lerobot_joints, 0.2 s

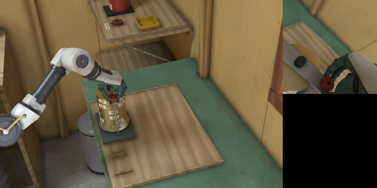R joints 18 31 103 18 -85 23, 507 -415 1025, 0 0 -100, 95 -32 0, 22, tips 14 29 124, 24 66 125, 6 65 125, -10 41 64, -21 39 57. Torso joints 452. Base. Camera -99 -1299 1820, 51 61 -60, 73 -68 -7
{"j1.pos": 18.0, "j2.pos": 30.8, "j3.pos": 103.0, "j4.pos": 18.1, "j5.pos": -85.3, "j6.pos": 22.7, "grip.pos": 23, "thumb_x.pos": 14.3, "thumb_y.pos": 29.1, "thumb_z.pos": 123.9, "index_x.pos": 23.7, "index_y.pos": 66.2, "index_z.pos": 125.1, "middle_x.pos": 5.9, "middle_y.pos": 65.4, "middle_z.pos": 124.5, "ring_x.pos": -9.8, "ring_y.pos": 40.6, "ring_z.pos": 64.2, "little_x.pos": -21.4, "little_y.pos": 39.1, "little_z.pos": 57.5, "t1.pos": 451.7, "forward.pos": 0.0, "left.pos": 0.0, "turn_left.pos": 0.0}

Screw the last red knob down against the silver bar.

{"j1.pos": 20.9, "j2.pos": 23.8, "j3.pos": 100.5, "j4.pos": 2.8, "j5.pos": -90.7, "j6.pos": 34.0, "grip.pos": 7, "thumb_x.pos": 17.3, "thumb_y.pos": 56.1, "thumb_z.pos": 113.9, "index_x.pos": 21.5, "index_y.pos": 52.8, "index_z.pos": 121.2, "middle_x.pos": 5.9, "middle_y.pos": 52.4, "middle_z.pos": 119.5, "ring_x.pos": -9.8, "ring_y.pos": 40.6, "ring_z.pos": 61.2, "little_x.pos": -20.4, "little_y.pos": 40.1, "little_z.pos": 54.5, "t1.pos": 451.7, "forward.pos": 0.0, "left.pos": 0.0, "turn_left.pos": 0.0}
